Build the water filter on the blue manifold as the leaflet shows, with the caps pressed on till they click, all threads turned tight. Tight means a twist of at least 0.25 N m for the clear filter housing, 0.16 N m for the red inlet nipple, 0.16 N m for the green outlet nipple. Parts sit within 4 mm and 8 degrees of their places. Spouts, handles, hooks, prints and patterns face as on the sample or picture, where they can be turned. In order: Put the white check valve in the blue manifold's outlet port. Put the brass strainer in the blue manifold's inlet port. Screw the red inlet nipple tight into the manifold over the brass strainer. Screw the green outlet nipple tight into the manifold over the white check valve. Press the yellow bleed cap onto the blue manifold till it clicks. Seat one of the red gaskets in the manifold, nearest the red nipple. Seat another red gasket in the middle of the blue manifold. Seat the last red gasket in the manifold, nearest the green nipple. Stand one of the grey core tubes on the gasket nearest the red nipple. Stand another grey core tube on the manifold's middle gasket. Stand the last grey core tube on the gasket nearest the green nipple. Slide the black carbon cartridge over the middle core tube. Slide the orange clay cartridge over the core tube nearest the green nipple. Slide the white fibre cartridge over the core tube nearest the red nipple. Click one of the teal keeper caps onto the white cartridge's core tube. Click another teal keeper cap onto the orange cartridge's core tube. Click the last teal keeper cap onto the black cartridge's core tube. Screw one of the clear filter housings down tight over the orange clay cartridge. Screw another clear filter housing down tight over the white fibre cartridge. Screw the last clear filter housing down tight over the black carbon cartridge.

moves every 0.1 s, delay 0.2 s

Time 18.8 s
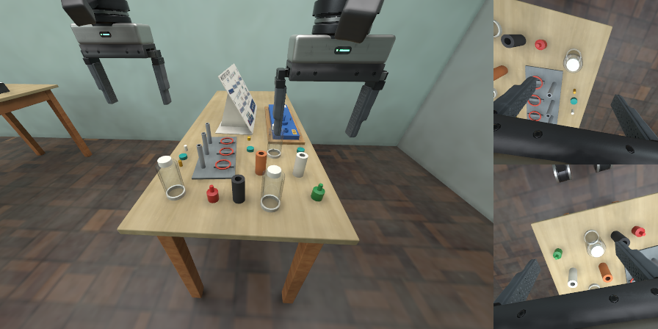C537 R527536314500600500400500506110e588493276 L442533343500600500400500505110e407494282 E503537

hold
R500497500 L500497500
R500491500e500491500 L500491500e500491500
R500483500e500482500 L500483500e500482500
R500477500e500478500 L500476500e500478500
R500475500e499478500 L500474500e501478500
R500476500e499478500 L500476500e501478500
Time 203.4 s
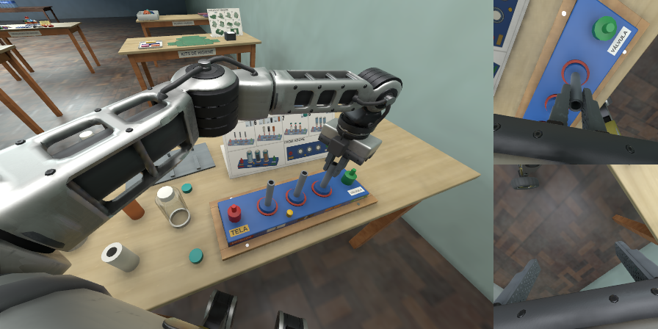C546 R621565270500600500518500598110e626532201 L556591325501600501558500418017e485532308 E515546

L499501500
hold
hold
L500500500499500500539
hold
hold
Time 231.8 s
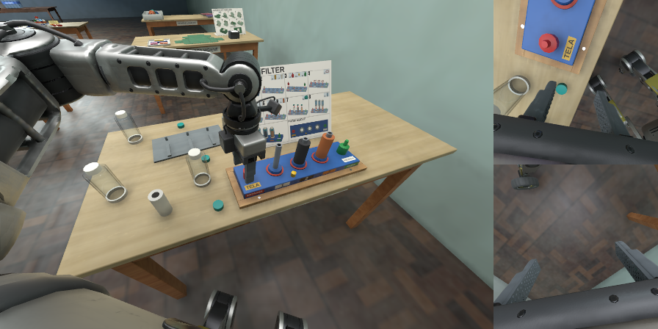C546 R621565270500600501518499598110e626532202 L497582319500600500542500409056e425523316 E515546

L479502496
L465506497
L453507496
L444507494
L441508494
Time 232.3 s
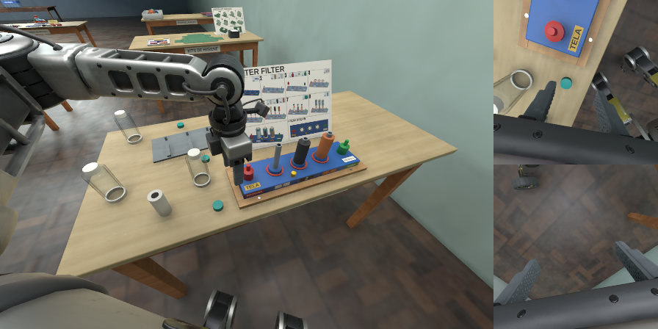C546 R621565270500600500518500598110e626532201 L488584318500600500542500409056e416525313 E515546

L440509494
L440509493
L443508494
L449509495
L462510496
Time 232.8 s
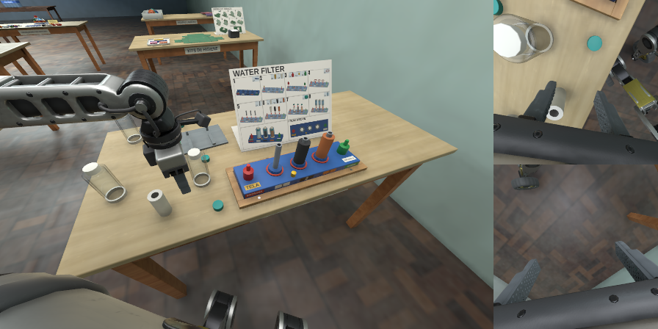C546 R621565270500600500518500598110e626532201 L453589315501600500542500409056e383531286 E515546

L476511497
L488507499
hold
hold
hold
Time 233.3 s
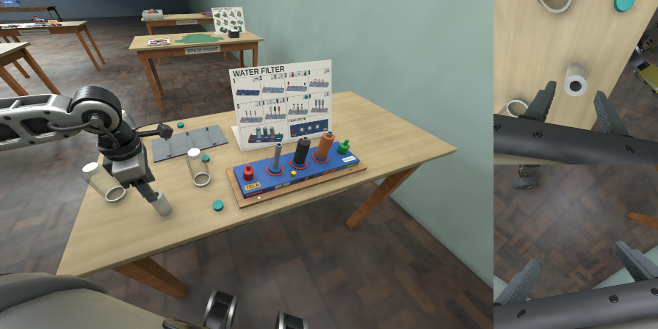C546 R621565270500600500518500598110e626532201 L438593313501600500542500409056e377533274 E515546

hold
hold
L501500501
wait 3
L499507499
L499515498
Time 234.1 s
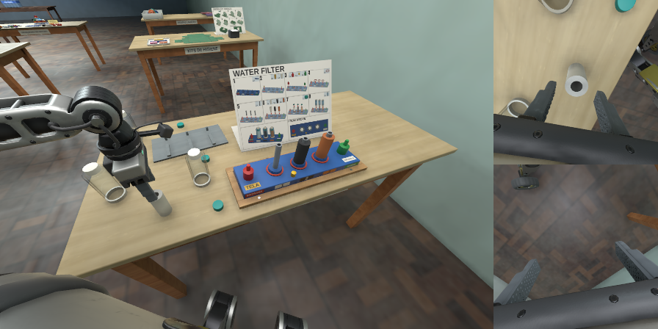C546 R621565270500600500518500598110e626532201 L438593313500600500543500409056e377533275 E515546

L500522497
L500525499
L500523500
L500518500
L500510500
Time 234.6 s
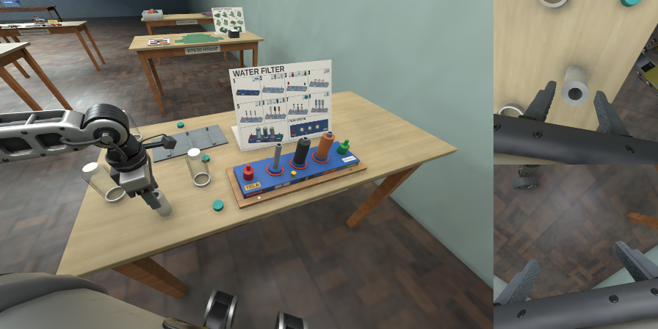C546 R621565270500600500518500598110e626532201 L438603313500600500542500409056e378535276 E515546

hold
hold
L500499500500500500476
hold
hold
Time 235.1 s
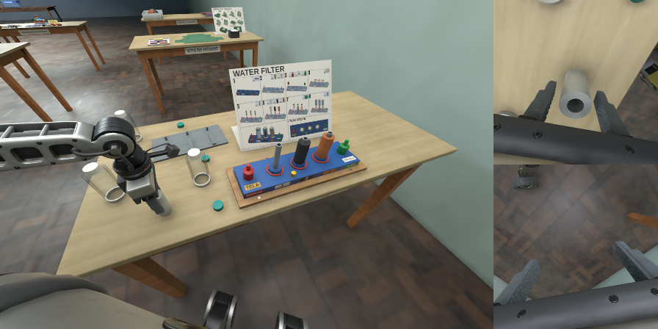C546 R621565270500600500518500598110e626532201 L438607313500600500542500409054e378535276 E515546

hold
L500498500
L502490501
L507480503
Re500500500 L521471508501500499500e508492516
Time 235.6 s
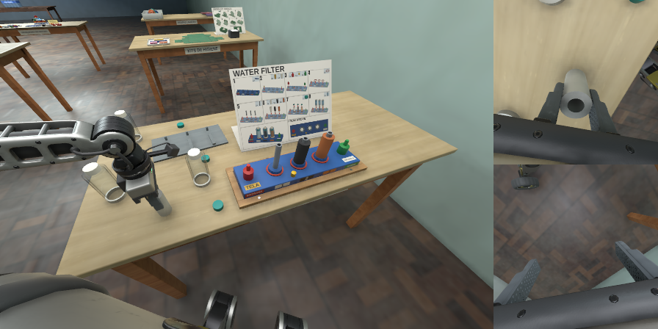C546 R621565270500600500518500598110e626532201 L439605313500600500543500409035e378535276 E515546

L535466513501500497500e516488529
L545465518502500496500
L550467520502500495500
L555471521502500495500
L557475522503500494500
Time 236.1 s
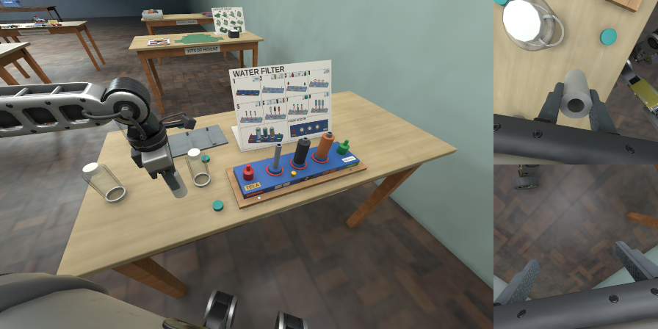C546 R621565270500600500518500598110e626532201 L458587320506600502542500409035e388530292 E515546

L558478523503500494500e540488534
L558479523503500494500e543486530
L558479523503500494500
L558479522503500494500
L555480522503500495500
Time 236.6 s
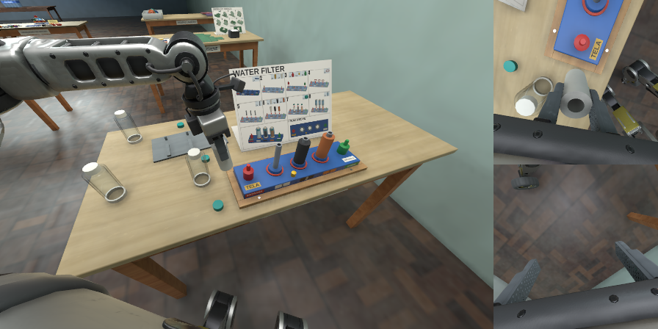C546 R621565270500600500518500598110e626532201 L489574332516598507542500409035e411522310 E515546

L550483520502500496500
L539490516502500497500
L526498511
L513502506
hold
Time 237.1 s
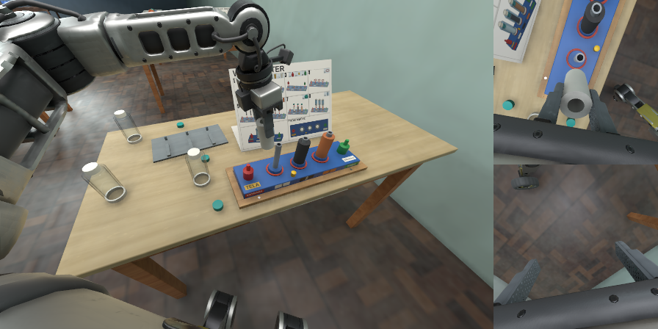C546 R621565270500600500518500598110e626532201 L512567341522597510543500410035e429520316 E515546

hold
hold
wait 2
L499500500
hold
hold
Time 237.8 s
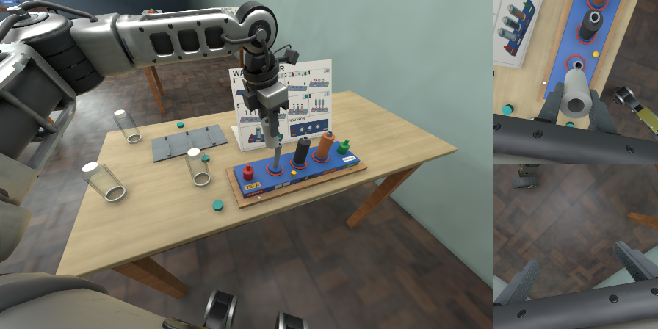C546 R621565270500600500518500598110e626532201 L514568342522597510543500410035e433520317 E515546

hold
L506502502
L512504505
L512505505
L508505504
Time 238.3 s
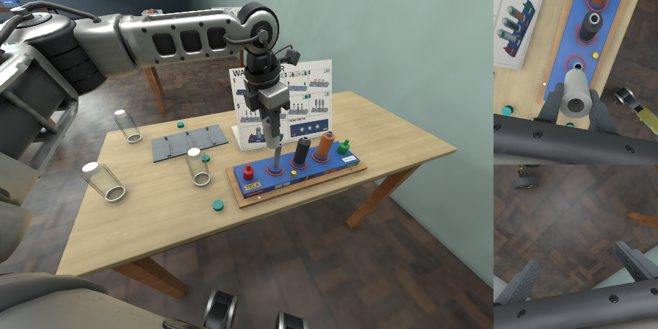C546 R621565270500600500518500598110e626532201 L517569343522597510543500410035e435520318 E515546

L505503503
L505502502
L504501502
L503500501
L503500501499500503500
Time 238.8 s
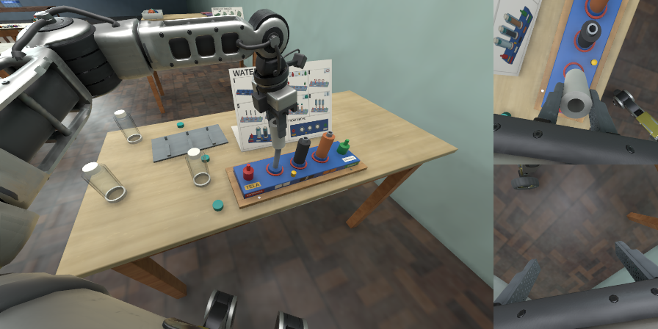C546 R621565270500600500518500598110e626532201 L520571344522597510543500410035e439521318 E515546

L504500502497500506500
L504501502496500508500
L504501501495500509500
L503502501495500509500
L502503501496500508500
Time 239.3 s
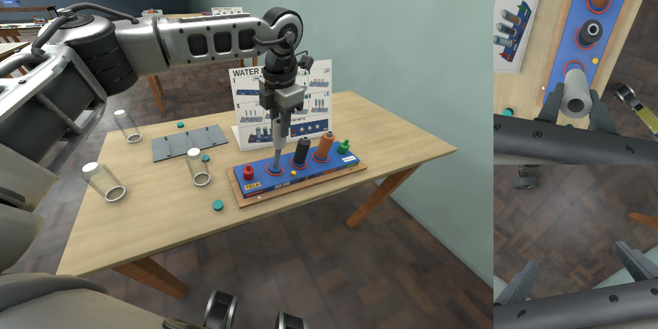C546 R621565270500600500518500598110e626532201 L522571345511599505543500410035e448520318 E515546

L501506501497500506500
L500508501498500504500
hold
L500502500
hold
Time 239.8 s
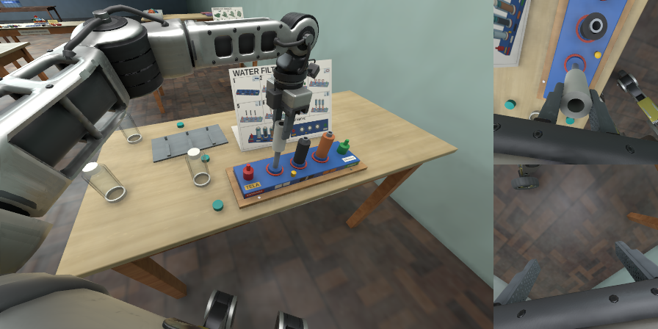C546 R621565270500600500518500598110e626532201 L522574346501600499543499410035e455521318 E515546

hold
L500506500
L500514500
L500523500
L500527501
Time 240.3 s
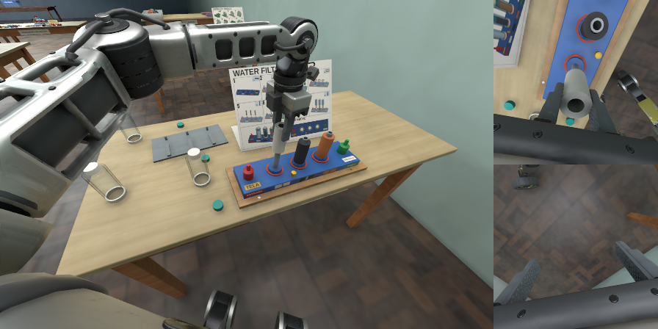C546 R621565270500600500518500598110e626532201 L522577346501600499543499410035e455522318 E515546

L501529501
L501529500
L500524499
L500517500
L500509500
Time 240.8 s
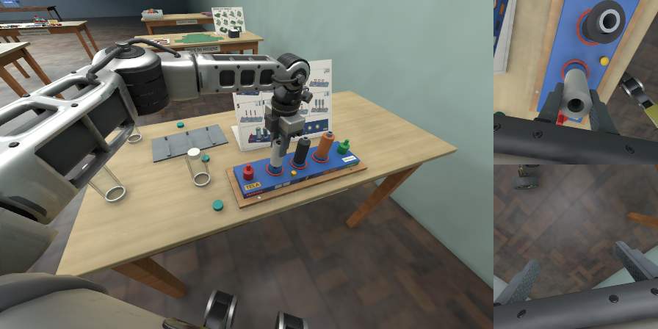C546 R621565270500600500518500598110e626532201 L523592346501600499543499410035e456530319 E515546

L500503500
hold
hold
L500500500500500500515
hold
hold
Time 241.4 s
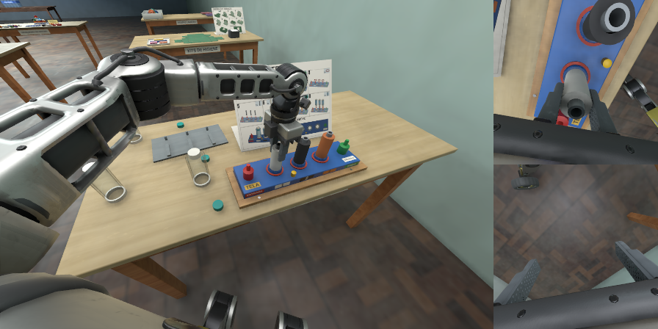C546 R621565270500600500518500598110e626532201 L523594346501600500543499410037e456531319 E515546

hold
L500495500
L500485500
L495474502500499500500
L486465505500497500500e489478500
L471471509500494500500
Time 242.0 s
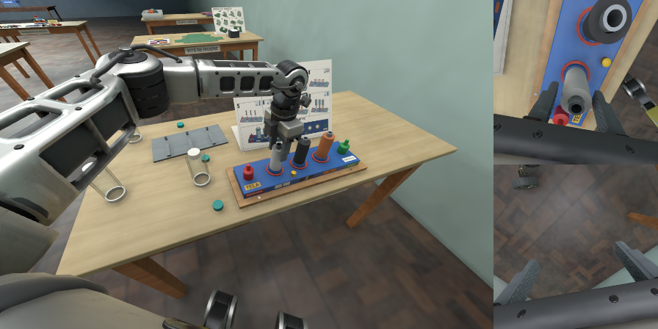C546 R621565270500600500518500598110e626532201 L522589346501600500543499410050e455528319 E515546

L455488515500490501500
L447507518500486501500
L447520518500484500500
L448528517500484500500
L448530517500483501500
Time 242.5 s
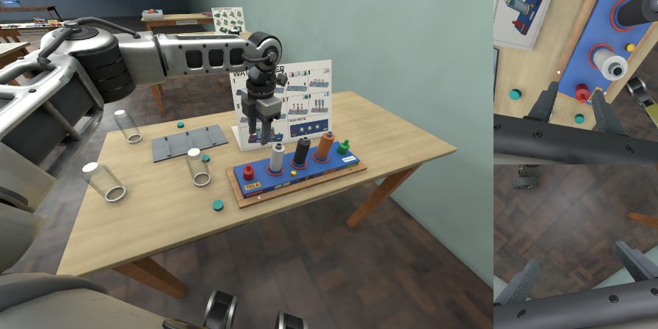C546 R621565270500600500518500598110e626532201 L502583353500600500558500419050e436525318 E515546

L449530517500483501500
L450530517500484500500
L451529516500486500500
L454527515500488500500
L464524512500491500500
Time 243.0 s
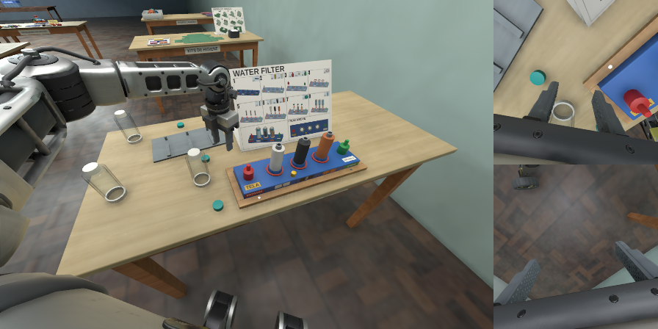C546 R621565270500600500518500598110e626532201 L474599362500600500580500440050e419533315 E515546

L475521508500495500500
L487514504500498501500
L495506502
hold
hold
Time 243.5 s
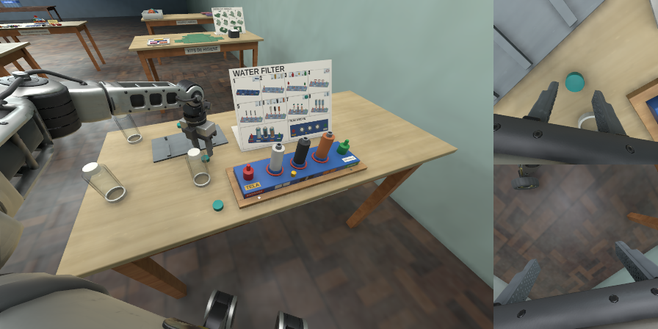C546 R621565270500600500518500598110e626532201 L459610367500600499587500450050e415537313 E515546

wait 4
L501499500
hold
hold
hold
L500509499
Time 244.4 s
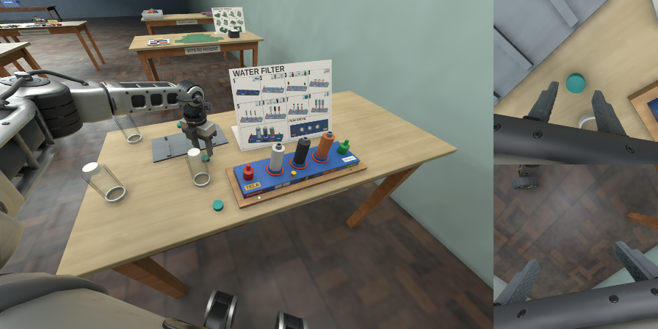C546 R621565270500600500518500598110e626532201 L460610367500600500587500450050e415537313 E515546

L500517499
L499521499
L500518500
L500511500
hold
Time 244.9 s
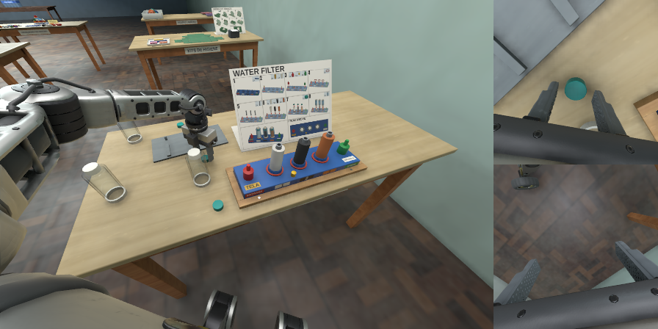C546 R621565270500600500518500598110e626532201 L459617367499600499587500450050e417541313 E515546

hold
hold
L500500500500500500468
hold
hold
hold
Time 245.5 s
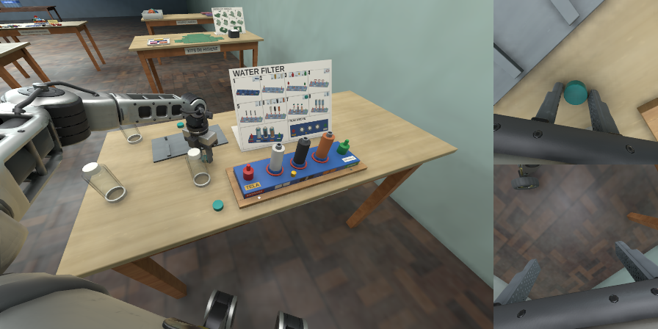C546 R621565270500600500518500598110e626532201 L459618367500600500587500450031e417541313 E515546

L502495499
L504485498501500499500
L513474495502502498500e495484499
L527466489503503498500
L539464484505505498500
L547465481506506496500
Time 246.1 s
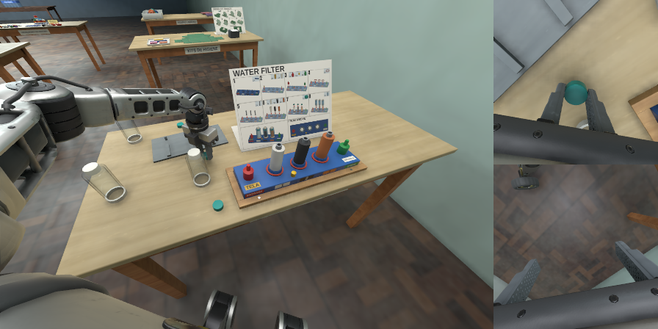C546 R621565270500600500518500598110e626532201 L464610365501600502586500448030e416535313 E515546

L551466479506507495500
L552467479507508495500
L553467479507508494500
L553467479506508494500
L551470478506507495500e525485506
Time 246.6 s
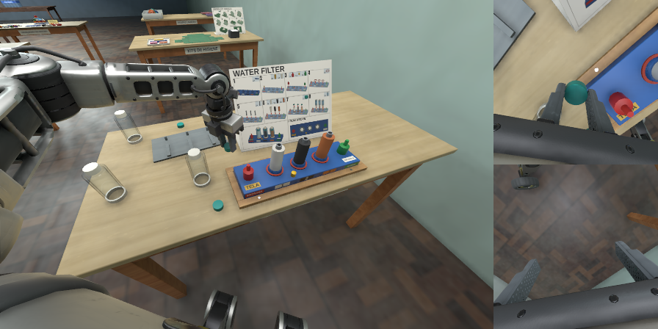C546 R621565270500600500518500598110e626532201 L490591354510599514579501438030e421528315 E515546

L550474479505506495500e527484505
L543484482503504496500
L532496486502503498500
L519502492
L507502497
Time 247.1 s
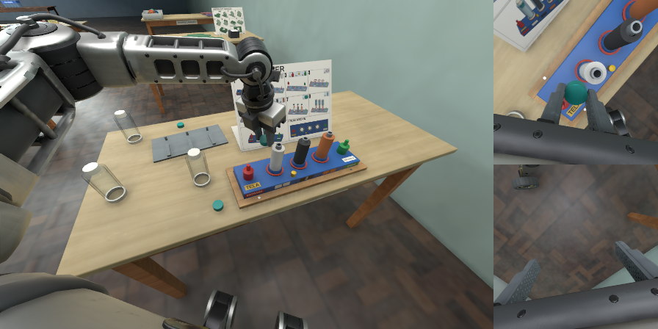C546 R621565270500600500518500598110e626532201 L514579344519596520572500430030e433522318 E515546

L501501500500500499500
hold
hold
hold
hold
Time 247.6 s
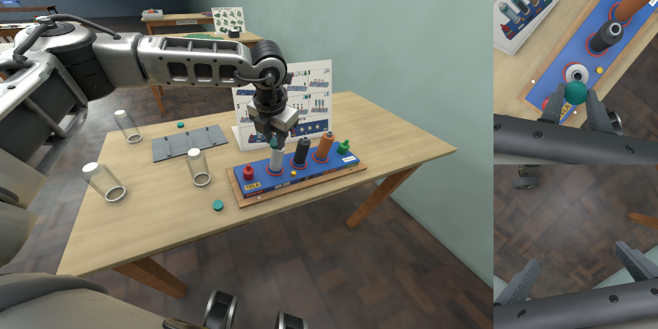C546 R621565270500600500518500598110e626532201 L519579342521595521571500429030e436522318 E515546

L499501500
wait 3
L503502503
L506504506
L507506507
L506505506
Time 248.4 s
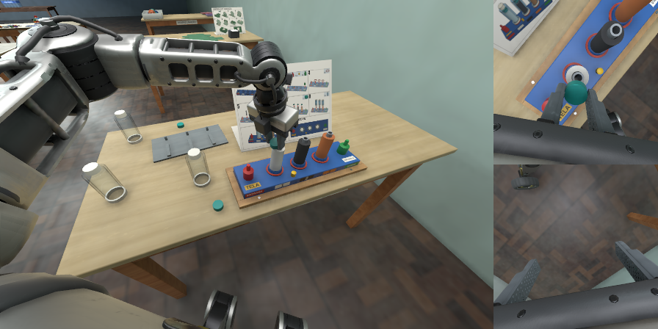C546 R621565270500600500518500598110e626532201 L520580343521596521571500429030e438523318 E515546

L504503505
L504501503
L503501503
L502500502
L501500501497500503500
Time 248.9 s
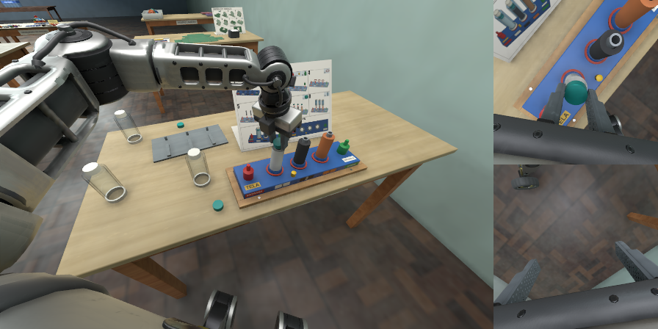C546 R621565270500600500518500598110e626532201 L522582346521596521571500429030e441524319 E515546

L501501501494500506500
L501502501492500508500
L500502500491500510500
L499502499491500510500
L499503499492500508500
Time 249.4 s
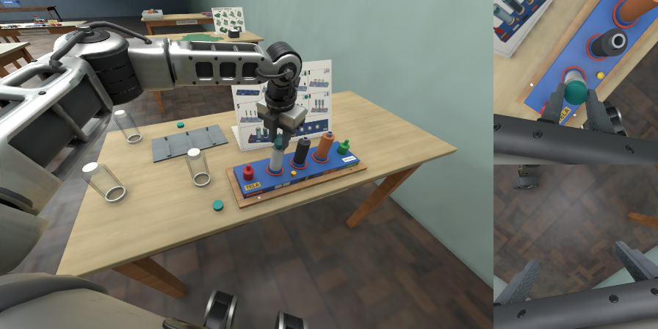C546 R621565270500600500518500598110e626532201 L523583346510599510571500429030e449524319 E515546

L499503499494500506500
L499502499496500504500
hold
hold
hold
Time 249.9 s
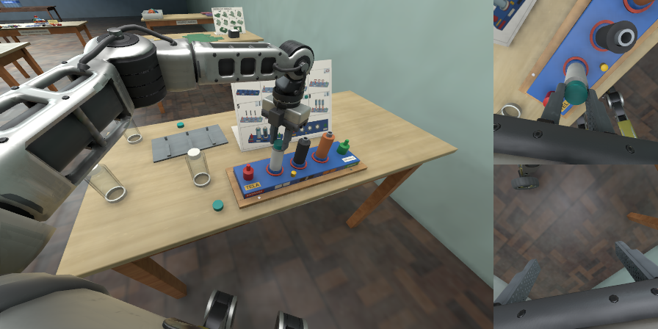C546 R621565270500600500518500598110e626532201 L522584345500600500571500429030e456525318 E515546

L500506501
L500511501
L500514500
L500519500
L499519500499500501500
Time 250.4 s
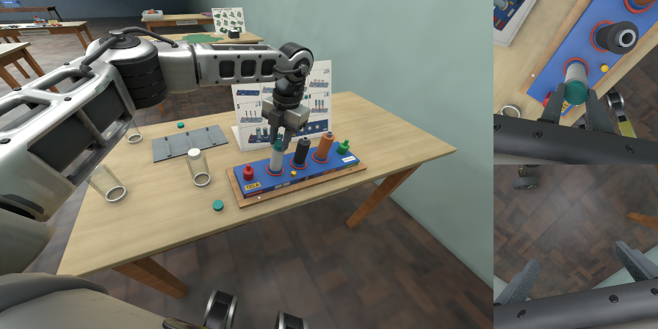C546 R621565270500600501518499598110e626532202 L523585346500600501571500429030e456526319 E515546

hold
L499513499
L499508499
L499506499
L499505500
hold
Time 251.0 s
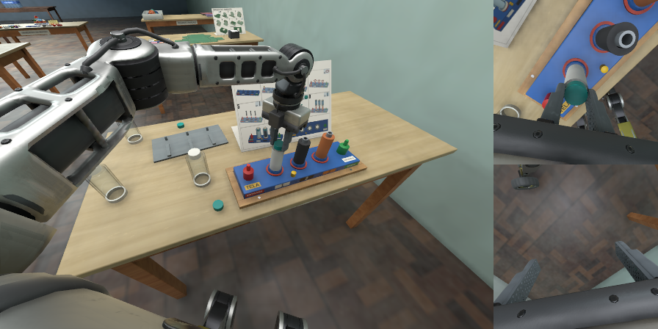C546 R621565270500600500518500598110e626532201 L523585346500600501571500429030e456526319 E515546

hold
L500500500500500500500
hold
hold
hold
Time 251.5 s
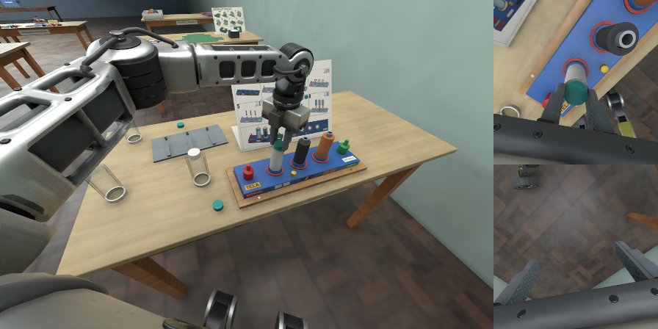C546 R621565270500600500518500598110e626532201 L523585346500600500571500429030e456526318 E515546

L500500500500500500520
hold
hold
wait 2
L499495499499500501500
L496488498
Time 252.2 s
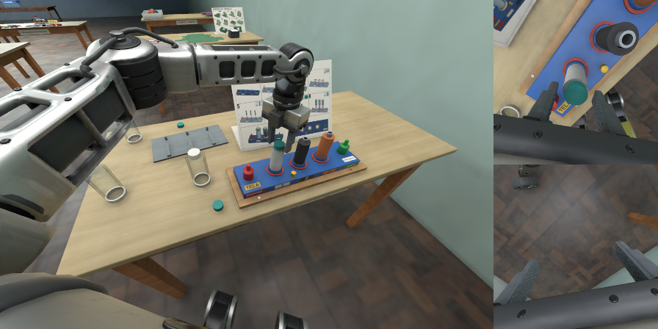C546 R621565270500600500518500598110e626532201 L523585346500600500571500429050e456526318 E515546

L485484490
L472487481
L462502475
L458518473
L457530472
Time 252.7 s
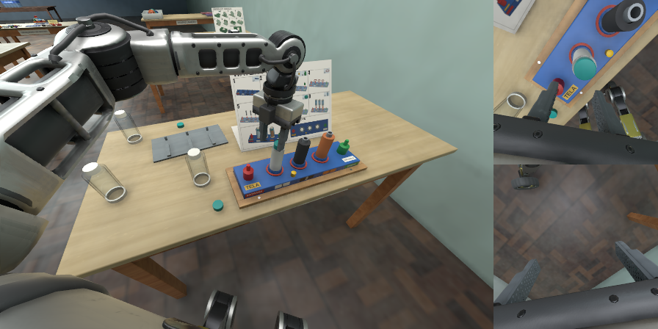C546 R621565270500600500518500598110e626532201 L512580339500600500571500429050e443522319 E515546

L458534472500500500500
L459534473
L460534473
L462533475
L466531477
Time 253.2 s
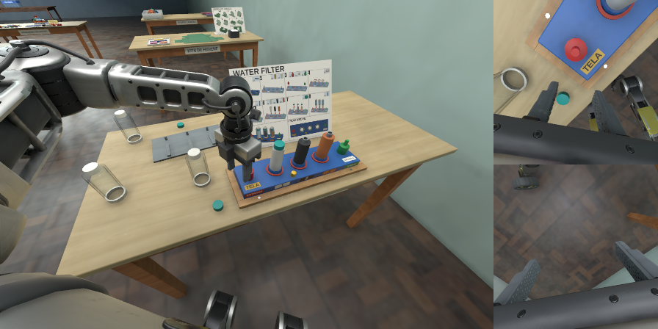C546 R621565270500600500518500598110e626532201 L491595325500600501571500429050e423528316 E515546

L475526483
L484521489
L492512495
hold
L500500500
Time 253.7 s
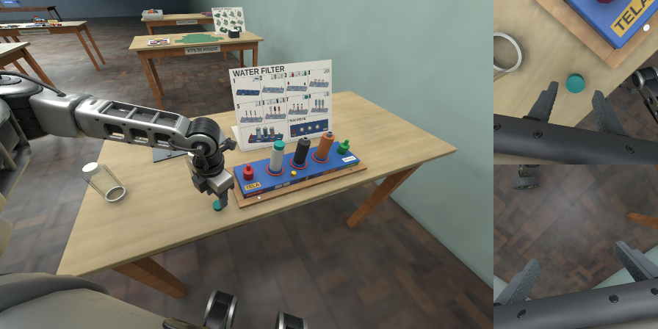C546 R621565270500600500518500598110e626532201 L477610316500600500571500430050e408535310 E515546

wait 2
L501506501e503499502
L502514501
L501518501
L500519500
L500513500
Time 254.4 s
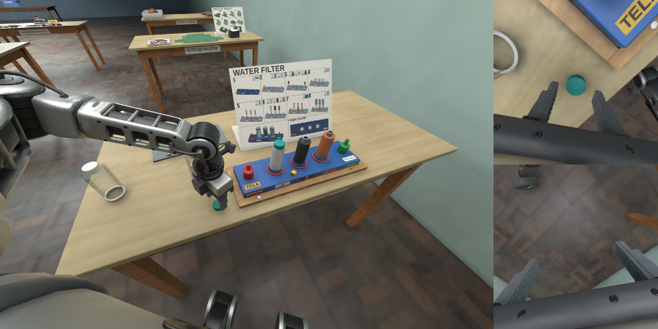C546 R621564270500600500518500598110e626532201 L477613316500600500571500429050e409536310 E515546

hold
hold
L500500500500500500467
hold
hold
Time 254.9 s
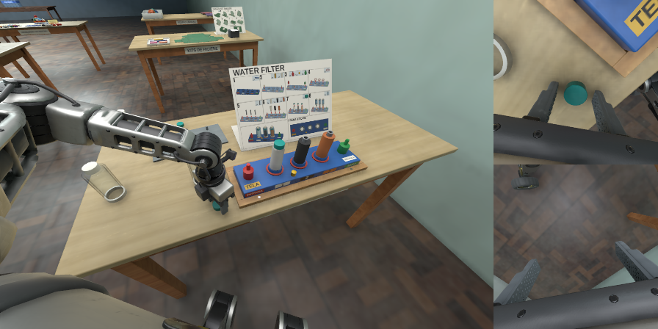C546 R621564270500600500518500598110e626532201 L477617316500600500571500429050e410538310 E515546

hold
L500499500
L501492501500500499500
L503482503501500499500
L509470509503502497500
L516459515505503494500
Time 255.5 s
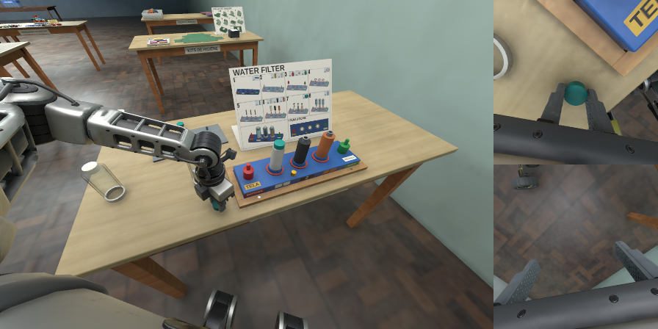C546 R621564270500600500518500598110e626532201 L478615316500600500571500429030e409536310 E515546

L521452520508504492500
L524450523510505490500e500479499
L525451523509505490500e502480500
L524454522507505491500e504483501
L519463517505503494500
